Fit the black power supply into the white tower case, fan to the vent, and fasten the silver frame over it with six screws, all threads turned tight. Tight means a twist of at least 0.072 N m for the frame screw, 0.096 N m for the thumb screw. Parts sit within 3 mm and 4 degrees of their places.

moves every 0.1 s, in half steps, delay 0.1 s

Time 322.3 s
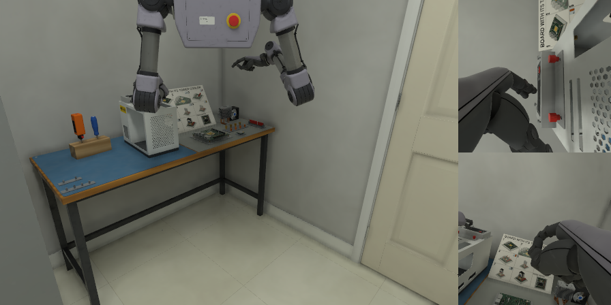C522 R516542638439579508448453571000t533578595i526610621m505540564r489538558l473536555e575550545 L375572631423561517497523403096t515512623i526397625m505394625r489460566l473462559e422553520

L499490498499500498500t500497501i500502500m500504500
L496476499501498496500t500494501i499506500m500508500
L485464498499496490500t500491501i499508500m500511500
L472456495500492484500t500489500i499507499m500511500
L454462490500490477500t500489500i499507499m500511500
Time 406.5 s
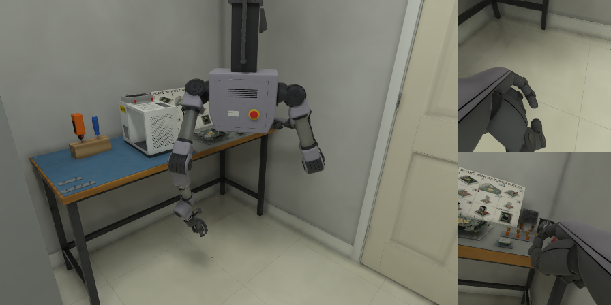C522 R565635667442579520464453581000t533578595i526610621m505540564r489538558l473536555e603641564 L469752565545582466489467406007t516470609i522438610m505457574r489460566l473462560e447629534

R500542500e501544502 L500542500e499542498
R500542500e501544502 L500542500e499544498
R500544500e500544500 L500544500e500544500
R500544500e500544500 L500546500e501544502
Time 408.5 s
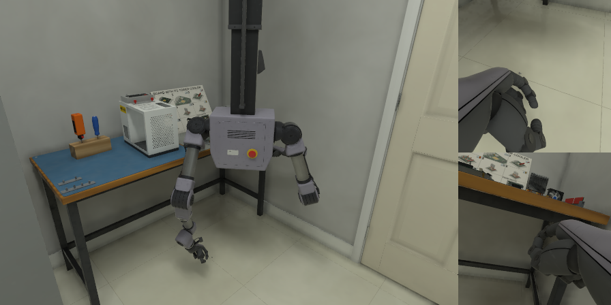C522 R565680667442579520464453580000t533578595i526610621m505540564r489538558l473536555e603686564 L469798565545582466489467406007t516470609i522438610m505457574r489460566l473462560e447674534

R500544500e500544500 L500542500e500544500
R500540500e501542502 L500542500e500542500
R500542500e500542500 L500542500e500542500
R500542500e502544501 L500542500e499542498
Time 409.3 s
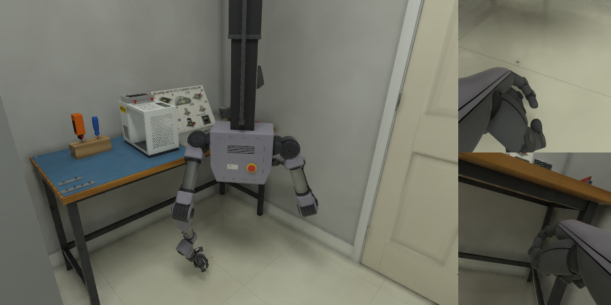C522 R565695667442579520464453580000t533578595i526610621m505540564r489538558l473536555e604703564 L469813565545582466489467406007t516470609i522438610m505457574r489460566l473462560e447689532

hold
hold
hold
L502504514502500501500
L502508532505502503500
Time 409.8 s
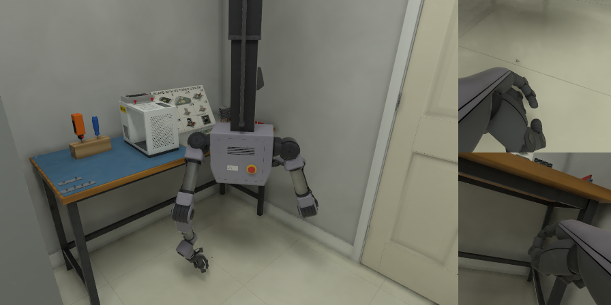C522 R565695667442579520464453580000t533578595i526610621m505540564r489538558l473536555e604703564 L469813566545583466490467406007t516470609i522438610m505457574r489460566l473462560e447690533

L505516557507504504500
L508520577508506506500
L510524591510506508500
L509524595512506507500
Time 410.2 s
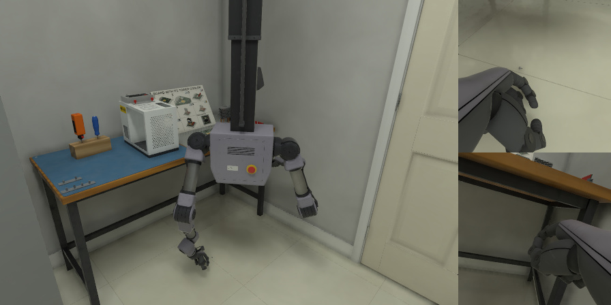C522 R565696667442579520464453580000t533578595i526610621m505540564r489538558l473536555e604703564 L470817580540586469487472405007t516470609i522438610m505457574r489460566l473462560e450695540

L507526595512506507500
L507526595513506509500
L506524594513506509500
L507524587510506508500
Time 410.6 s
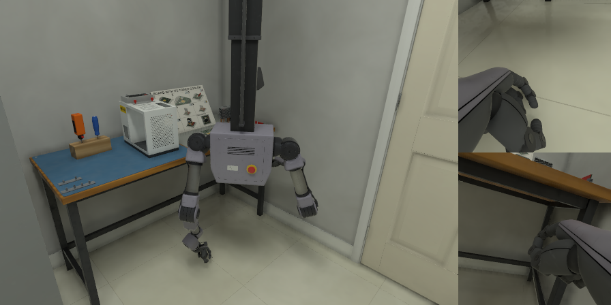C522 R565696667442579520464453580000t533578595i526610621m505540564r489538558l473536555e604703564 L471823600534591476484480403007t516470609i522438610m505457574r489460566l473462560e453702553

L507526573508504506500
L505528557507502504500
L503524536505502503500
L500518523
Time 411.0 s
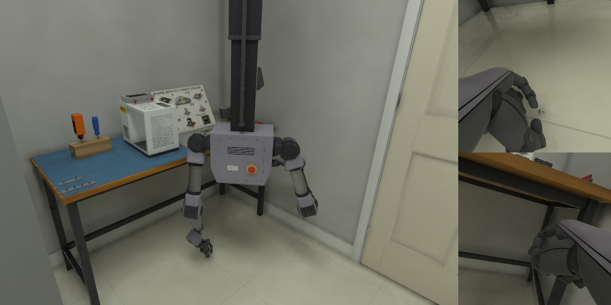C522 R565695667442579520464453580000t533578595i526610621m505540564r489538558l473536555e604703564 L472828613531593480483484403007t516470609i522438610m505457574r489460566l473462560e455707566

L501512512
L500508508502500501500
hold
L500502500
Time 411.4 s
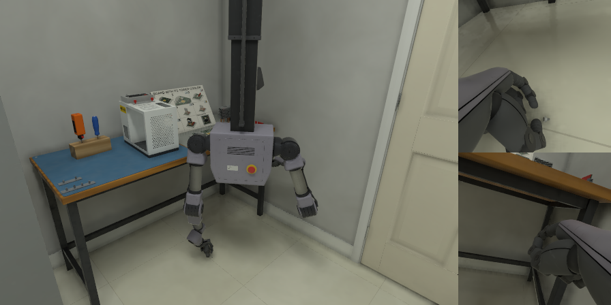C522 R565696667442579520464453580000t533578595i526610621m505540564r489538558l473536555e604703564 L472830615530593481483485403007t516470609i522438610m505457574r489460566l473462560e455707570

hold
hold
hold
hold
L507506494500498500500
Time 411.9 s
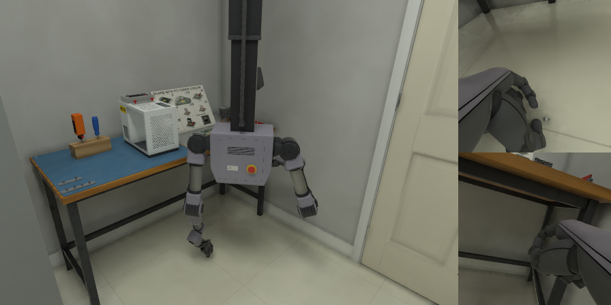C522 R565696667442579520464453580000t533578595i526610621m505540564r489538558l473536555e604703564 L472830615530593481483485403007t516470609i522438610m505457574r489460566l473462560e455707570

L511510489498496501500
L513512488
L509512494500498500500
L504512499
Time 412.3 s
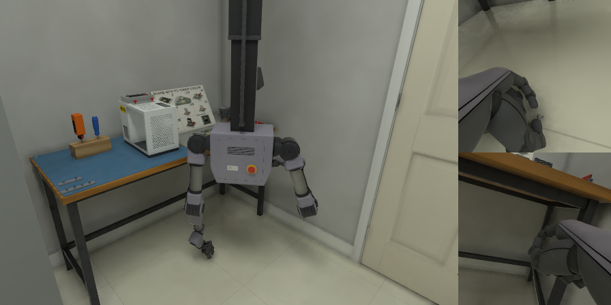C522 R565696667442579520464453580000t533578595i526610621m505540564r489538558l473536555e604703564 L474833613530593481485485402007t516470609i522438610m505457574r489460566l473462560e456708572

L498510501
hold
L500502500
hold
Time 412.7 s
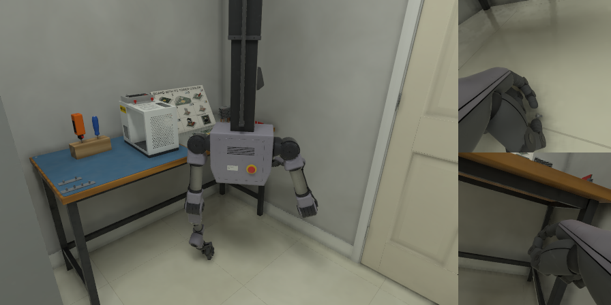C522 R565696667442579520464453580000t533578595i526610621m505540564r489538558l473536555e604703564 L474834613530593481485485402007t516470609i522438610m505457574r489460566l473462560e455708575

hold
hold
hold
L498500501
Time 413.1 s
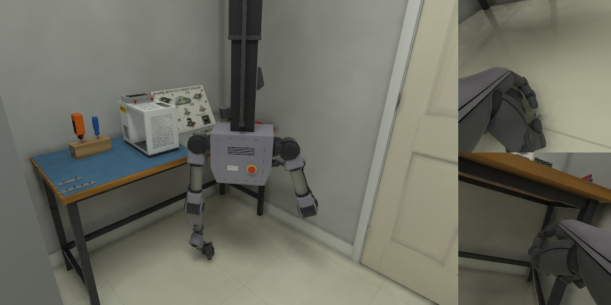C522 R565696667442579520464453580000t533578595i526610621m505540564r489538558l473536555e604703564 L474834613530593481485485402007t516470609i522438610m505457574r489460566l473462560e456708575

hold
hold
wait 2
L500502500
hold
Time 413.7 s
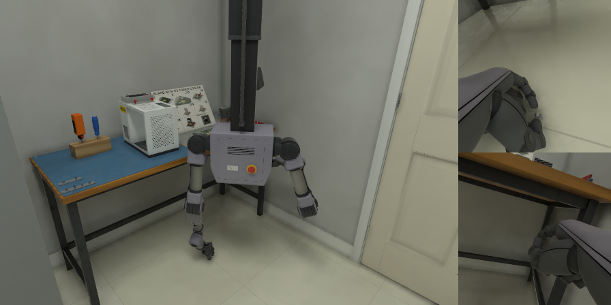C522 R565696667442579520464453580000t533578595i526610621m505540564r489538558l473536555e604703564 L474834613530593481485485402007t516470609i522438610m505457574r489460566l473462560e455708575

hold
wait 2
L500502500
hold
hold
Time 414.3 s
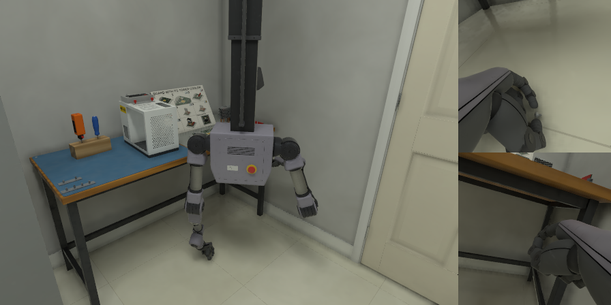C522 R565696667442579520464453580000t533578595i526610621m505540564r489538558l473536555e604703564 L474834613530593481485485402007t516470609i522438609m505457574r489460566l473462560e455708576

hold
hold
L499502498
hold
hold
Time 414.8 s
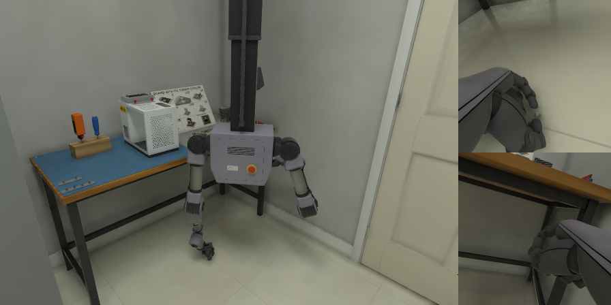C522 R565696667442579520464453580000t533578595i526610621m505540564r489538558l473536555e604703564 L474834613530593481485485402007t516470609i522438609m505457574r489460566l473462560e455708577

L499500498i500499501
hold
Li500498501
hold
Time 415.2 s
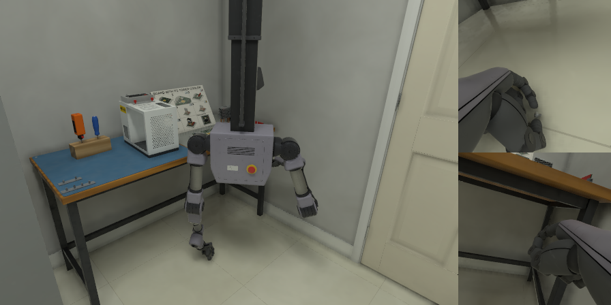C522 R565696667442579520464453580000t533578595i526610621m505540564r489538558l473536555e604703564 L474834613530593481485485402007t516470609i522437609m505457574r489460566l473462560e455708576

hold
Lt500496499i500503500
Lt500495500i500505500
hold
Lt500497500i500505500
Lt500498500i500505500
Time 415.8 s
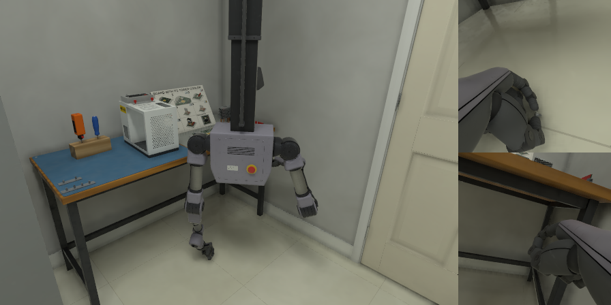C522 R565696667442579520464453580000t533578595i526610621m505540564r489538558l473536555e604703564 L474834613530593481485485402000t516465609i522443610m505457574r489460566l473462560e455708576

Lt500498500i500505500
Lt500501500i500501500
Lt500500499i500501499m500500499r500500499l500500499
L501498498i500500499m500500497r500500498l500500498
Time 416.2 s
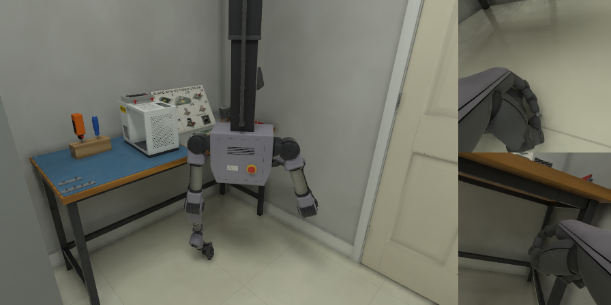C522 R565696667442579520464453580000t533578595i526610621m505540564r489538558l473536555e604703564 L474834613530593481485485402000t516465608i522445609m505457574r489460566l473462559e455708576

L502492499t500497499i500502499r500500497
L502486499m500500498l500500498
L502480499m500500499
L500480500m500500499
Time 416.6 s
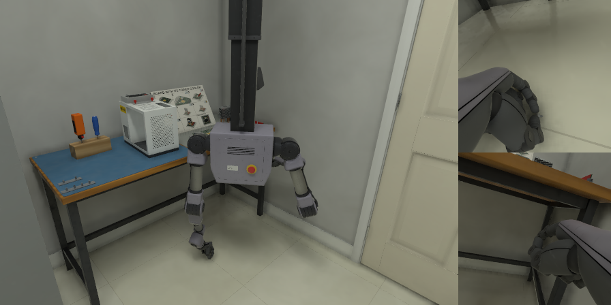C522 R565696667442579520464453580000t533578595i526610621m505540564r489538558l473536555e604703564 L474831613530593481485485402000t515464608i522446609m505456571r489460563l473462557e456708571

Li500502499
Lr500499499
hold
hold
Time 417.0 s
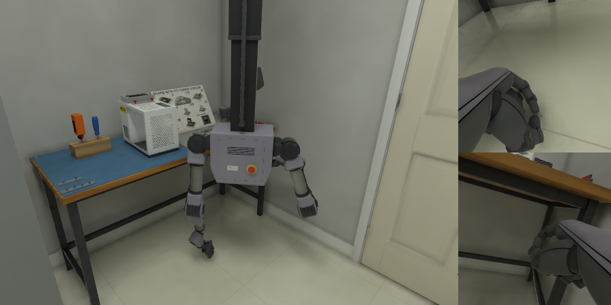C522 R565696667442579520464453580000t533578595i526610621m505540564r489538558l473536555e604703564 L474830613530593481485485402000t515464608i522446609m505457571r489459562l473462557e457707568

L500490492
L497480482499498498500
L496478468498498499500
L493482458495498497500
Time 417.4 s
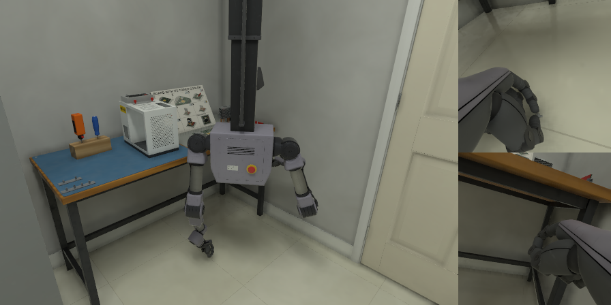C522 R565696667442579520464453580000t533578595i526610621m505540564r489538558l473536555e604703564 L473827609531593480485484402000t515464608i522446609m505457571r489459562l473462557e456706562

L491484444493498496500
L489484435492496494500
L487484427490496494500
L486484425490496494500
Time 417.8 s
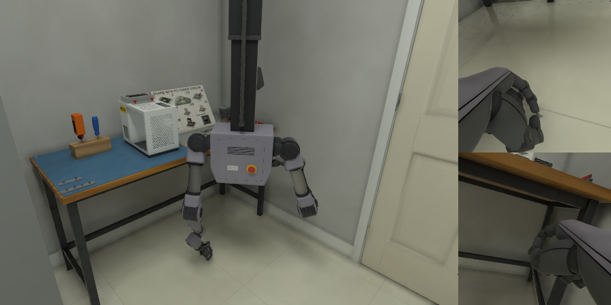C522 R565696667442579520464453580000t533578595i526610621m505540564r489538558l473536555e604703564 L471823595535590475487478403000t515464608i522446609m505457571r489459562l473462557e454702551

L488482424490496494500
L491478426490496492500
L493476425490496492500
L491476428492496492500
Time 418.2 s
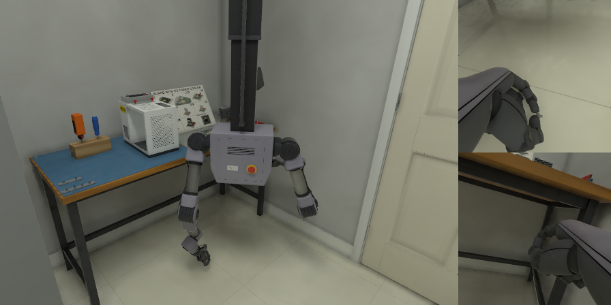C522 R565696667442579520464453580000t533578595i526610621m505540564r489538558l473536555e604703564 L470819581540587471489473404000t515464608i522446609m505457571r489459562l473462557e451697541

L491474428492496494500
L491476434492498494500
L495482450493498496500
L498488469495498497500
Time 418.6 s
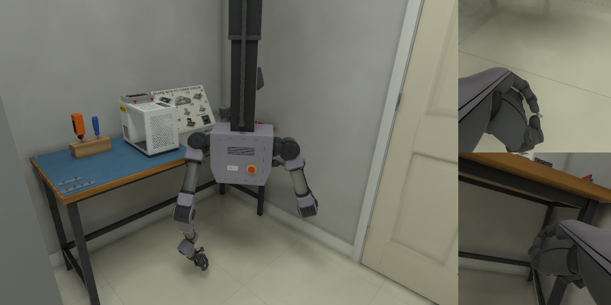C522 R565696667442579520464453580000t533578595i526610621m505540564r489538558l473536555e604703564 L469814568544584467490468406000t515464608i522446609m505457571r489459562l473462557e447691534

L500492485
L499496490498500499500
hold
hold
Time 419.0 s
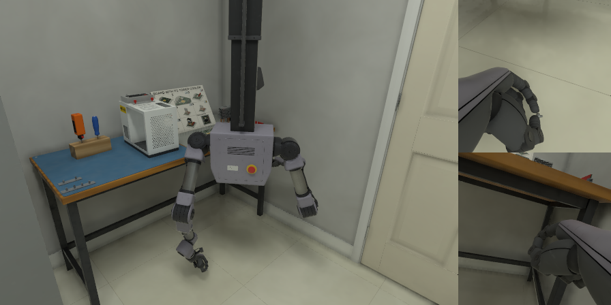C522 R565696667442579520464453580000t533578595i526610621m505540564r489538558l473536555e604703564 L469813565545583466490467406000t515464608i522446609m505457571r489459562l473462557e447690532

hold
L500500500
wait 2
R500498500 L500498500
R500492500e502492499 L500492500e498492501
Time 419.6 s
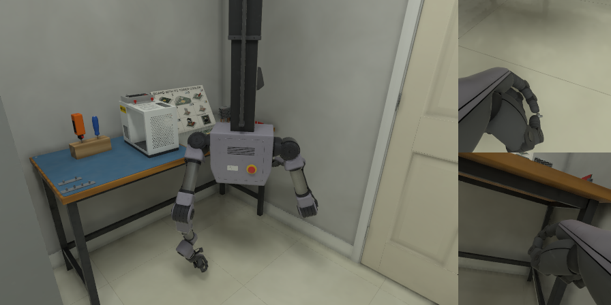C522 R565695667442579520464453580000t533578595i526610621m505540564r489538558l473536555e604703564 L469813565545583466490467406000t515464608i522446609m505457571r489459562l473462557e447690532

R500484500e502482499 L500484500e499484502
R500474500e499472498 L500474500e499474502
R500466500e499464498 L500466500e499466502
R500458500e500458500 L500458500e500458500
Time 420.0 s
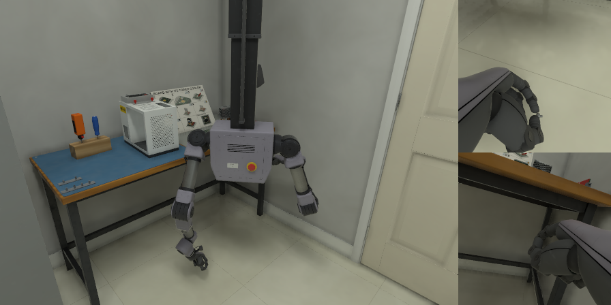C522 R565690667442579520464453580000t533578595i526610621m505540564r489538558l473536555e604698564 L469808565545583466490467406000t515464608i522446609m505457571r489459562l473462557e447684532

R500450500e502454501 L500450500e499452496
R500442500e505452505 L500442500e499446490
R500448500e503454503 L500448500e498450494
R500454500e500456500 L502454499e500456500
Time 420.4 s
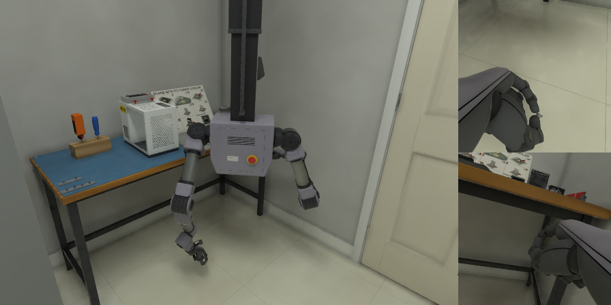C522 R565679667442579520464453580000t533578595i526610621m505540564r489538558l473536555e605688565 L468797565545583466490467406000t515464608i522446609m505457571r489459562l473462557e447674531

R500456500e500456500 L500456500e500456500
R500452500e502454501 L500454500e499454498
R500458500e500456500 L500458500e499458502
R500458500e498456501 L501456502e499458502
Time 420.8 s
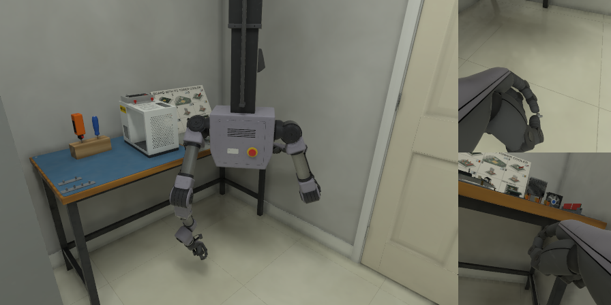C522 R565669667442579520464453580000t533578595i526610621m505540564r489538558l473536555e605679565 L469787565545583466490467406000t515464608i522446609m505457571r489459562l473462557e447665531

R500456500e500456500 L500454500e500456500
R500456500e500456500 L500456500e498456501
R500454500e500456500 L500456500e500456500
R500458500e500456500 L500458500e499458502
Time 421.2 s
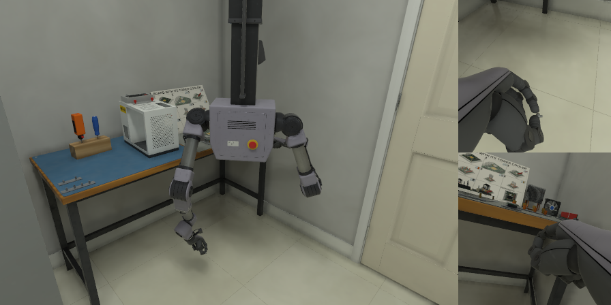C522 R565661667442579520464453581000t533578595i526610621m505540564r489538558l473536555e605670565 L469779565545583466490467406000t515464608i522446609m505457571r489459562l473462557e447656531

R500458500e500456500 L500458500e499458502
R500458500e500456500 L500456500e500456500
R500458500e500458500 L500458500e500458500
R500456500e500458500 L499458498e500458500
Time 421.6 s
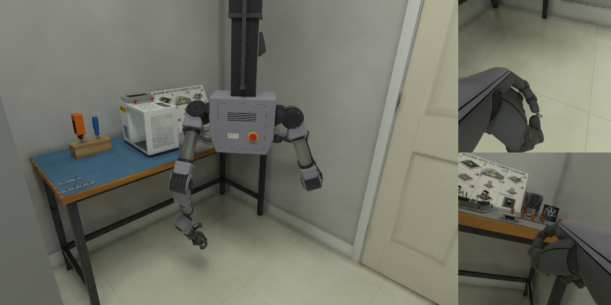C522 R565651667442579520464453581000t533578595i526610621m505540564r489538558l473536555e605661565 L468769565545583466490467406000t515464608i522446609m505457571r489459562l473462557e447647531

R500454500e500456500 L500456500e500456500
R500456500e500456500 L500456500e500456500
R500460500e500458500 L500458500e500458500
R500460500e500458500 L500458500e499458502
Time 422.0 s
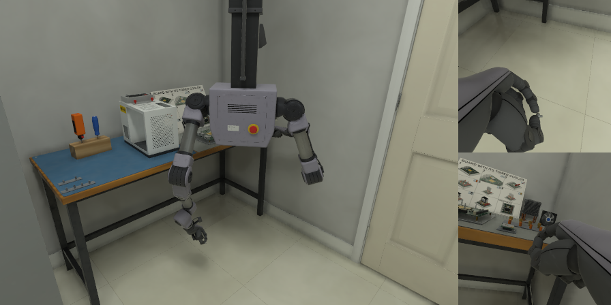C522 R565643667442579520464453580000t533578595i526610621m505540564r489538558l473536555e605652565 L468761565545583466490467406000t515464608i522446609m505457571r489459562l473462557e447638531

R500458500e500456500 L500458500e499458502
R500458500e498456499 L500458500e499458502
R500456500e500456500 L500456500e500456500
R500454500e500456500 L500454500e500456500
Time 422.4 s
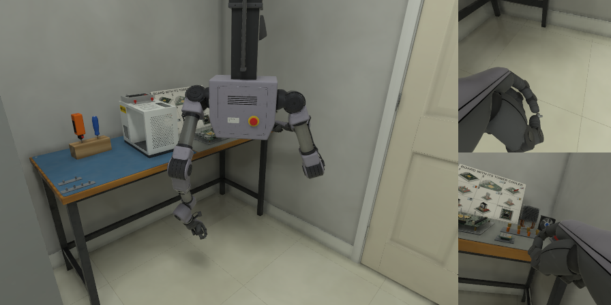C522 R565633667442579520464453580000t533578595i526610621m505540564r489538558l473536555e605643565 L468751565545583466490467406000t515464608i522446609m505457571r489459562l473462557e447629531

R500458500e498458501 L500460500e499458502
R500464500e495458497 L500464500e500462508
R500474500e495462495 L500474500e499470511
R500482500e497476497 L500482500e500480506
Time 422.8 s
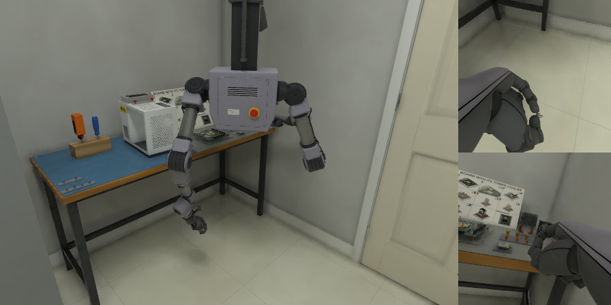C522 R565627667442579520464453580000t533578595i526610621m505540564r489538558l473536555e604635564 L469744565545583466490467406000t515464608i522446609m505457571r489459562l473462557e447621532

Re500490500
hold
L500498500
hold
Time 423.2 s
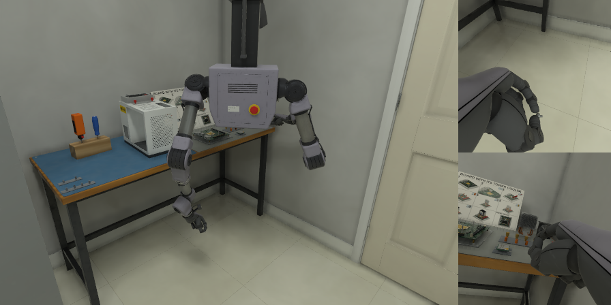C522 R565626667442579520464453580000t533578595i526610621m505540564r489538558l473536555e604633564 L469744565545583466490467406000t515464608i522446609m505457571r489459562l473462557e447620532

hold
hold
R500496500 L500496500
R500488500e500490500 L500488500e500490500
R500480500e500478500 L500480500e499480502
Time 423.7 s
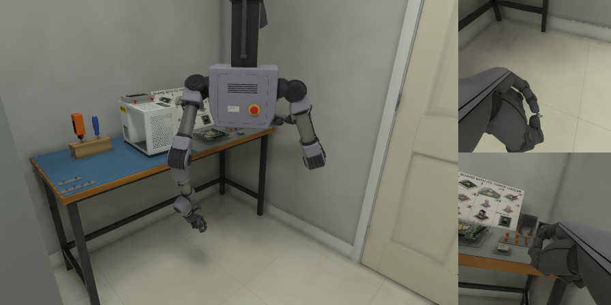C522 R565624667442579520464453580000t533578595i526610621m505540564r489538558l473536555e604633564 L468742565545583466490467406000t515464608i522446609m505457571r489459562l473462557e447619532

R500470500e498468499 L500470500e499470502
R500464500e498462499 L501464502e501462502
R500454500e500456500 L500454500e499454498
R500448500e503454503 L500448500e498450494
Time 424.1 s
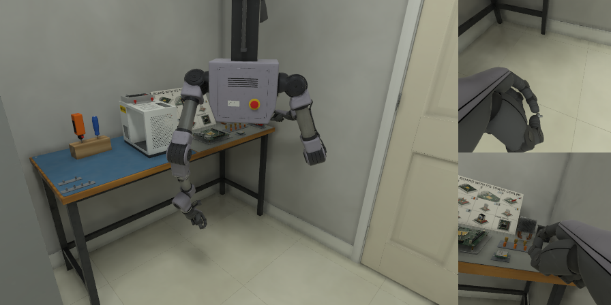C522 R565616667442579520464453580000t533578595i526610621m505540564r489538558l473536555e604625564 L468734565545583466490467406000t515464608i522446609m505457571r489459562l473462557e447611532

R500444500e505454505 L500444500e499446490
R500450500e503456503 L500450500e498452494
R500456500e501458502 L502456499e499456498
R500458500e500458500 L500458500e500458500
